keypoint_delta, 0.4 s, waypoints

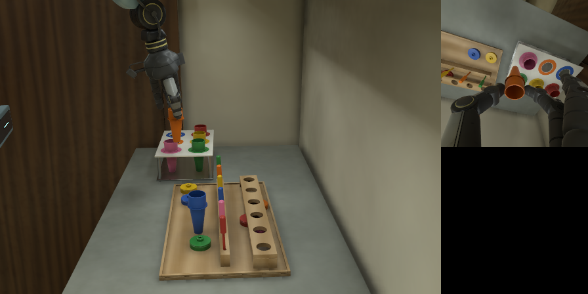R -142 340 1317, 21 98 7, -28 0 96, 35, tips 0 -30 175, 30 99 175, 0 28 177, -30 95 176. Camera 570, -1 33 94, 100 2 0

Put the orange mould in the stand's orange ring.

R483490573500500532488500496t500510497i500500500m500485496r500500500
